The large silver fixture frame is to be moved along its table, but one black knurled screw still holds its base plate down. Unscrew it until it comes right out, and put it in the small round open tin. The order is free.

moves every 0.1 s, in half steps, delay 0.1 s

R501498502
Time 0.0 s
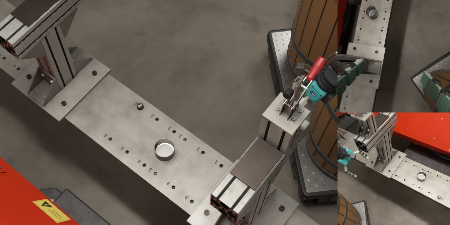C562 R577880451457590500563530572116

R496500505497508500500
R486504511493518500500
R473508521487534500500
R462514529480550497495
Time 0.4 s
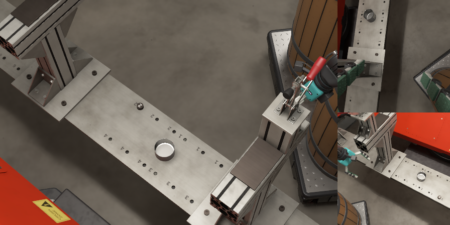C562 R573882454457590501572534560116

R450520533473564498500
R439522536468572497489
R433524538464576495500
R431524538462576496489
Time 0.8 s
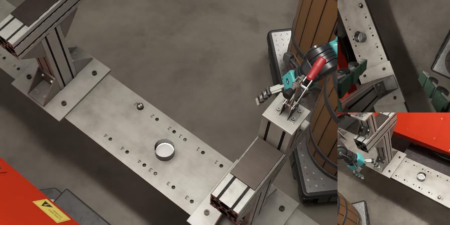C562 R560887461461592500592539506105

R428524535462576499500
R425524534460576500490
R421526532460574503500
R419526532460574503488
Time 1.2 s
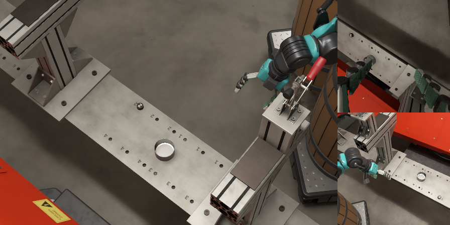C562 R544893469459591494577531444090

R417528530461576502500
R415528530464578502486
R412528529466578501500
R409530529466576498487
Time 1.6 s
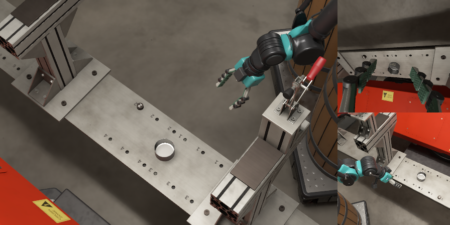C562 R524900475454589493531509405071

R408530527465576497500
R409530526463578498489
R412530527463578498500
R413530524463578498493
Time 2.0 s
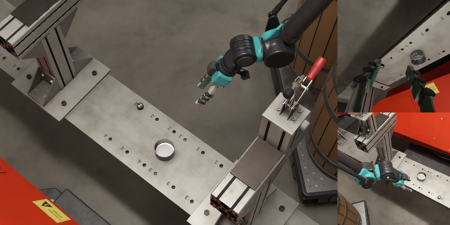C562 R504908481453588496473481406055

R414530523465578494500
R419530522466576488500
R423530521467576483500
R427530520469578479500
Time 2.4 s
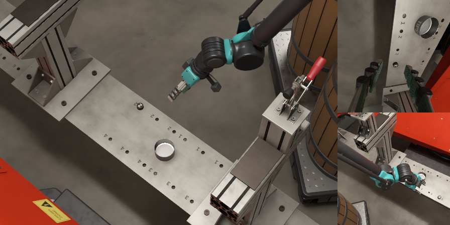C562 R485915486460592498424466444051

R435528520473578475500
R438526517478578474500
R444526515481578475500
R448526514485578474500
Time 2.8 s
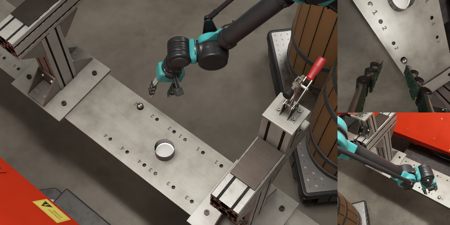C562 R471922490479598500402479504051

R455526514488580474500
R460526513490582477500
R468524511495578484500
R476520508499568488500
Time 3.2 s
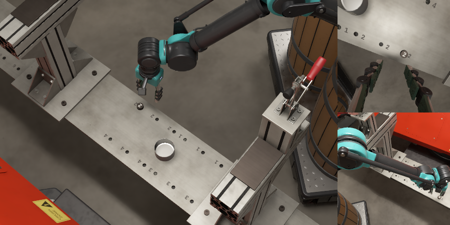C562 R462928493497600500420497560051

R485514504500554493500
R492508503499538498500
R497504502500520500500
R498498501500508500500
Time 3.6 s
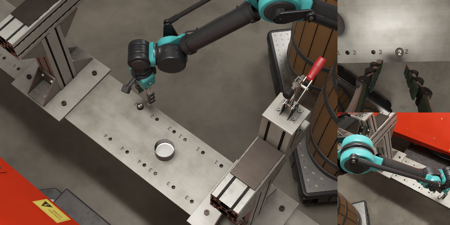C562 R460931494500600500442500582051

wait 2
R503498500
hold
R500498500
R494504499500506500500
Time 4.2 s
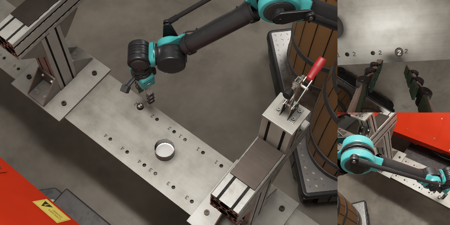C562 R460931493500600500443500582051

R486514498500512500500
R480524497500518500500
R480532497500522500491
R484538499500526500500
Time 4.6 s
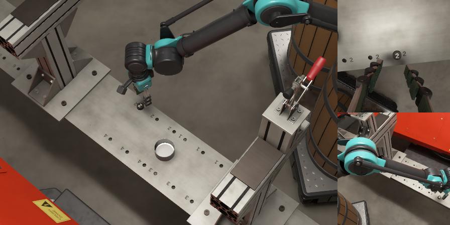C562 R456936493501600500452500588051

R489538498500528503485
R494536499500530503500
R497530500500528500500
R500520500500520500500
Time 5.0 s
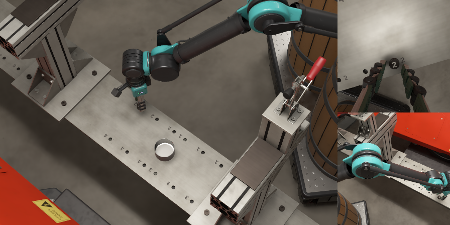C562 R454945492500600500472500596036

R500510500500512500464
R501502502500502500500
R501498502500494500500
R503496500500492500500
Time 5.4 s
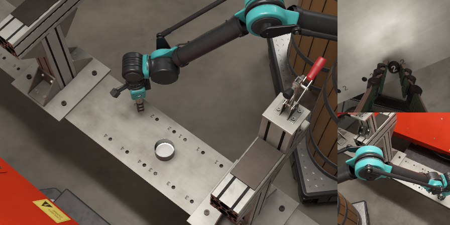C562 R454947493500600500478500598024

R502496499500488500500
R502496499500478500500
R502496499500466500500
R502496499500450500500
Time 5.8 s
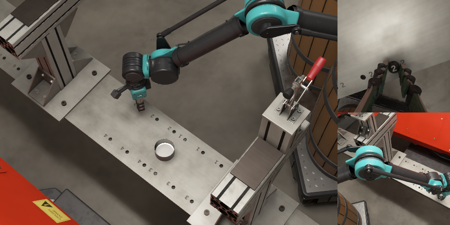C562 R454947493500600500467500594024

R502496499500432500500
R502496499500410500500
R502496499498394501500
R502496499499388498500
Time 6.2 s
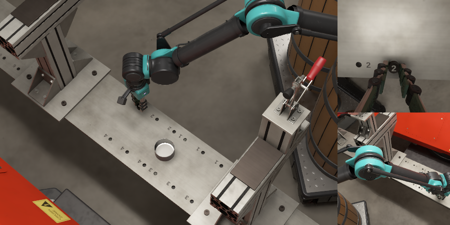C562 R454947493500600501422499562023

R502494499499388498500
R502494499500388500500
R502494499500388500500
R502494499500388500500
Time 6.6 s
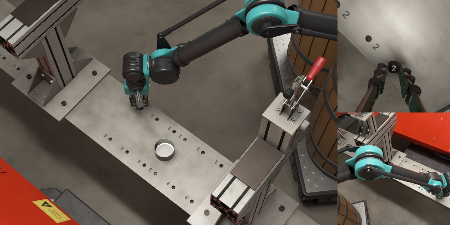C562 R454947493499600500401500483023

R502494499500388500500
R502494499500388500500
R502494499500388500500
R502494499502388499500
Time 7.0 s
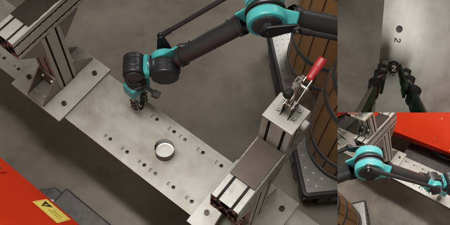C562 R454947493499600500447499415023

R502494499502390499500
R502494499500390500500
R503494500500388500500
R503494500500388500500
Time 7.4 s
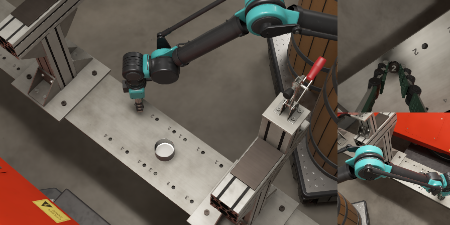C562 R454947493500600500527500404023

R503492500500388500500
R502492499502388499500
R502492499502390499500
R503492500500390500500
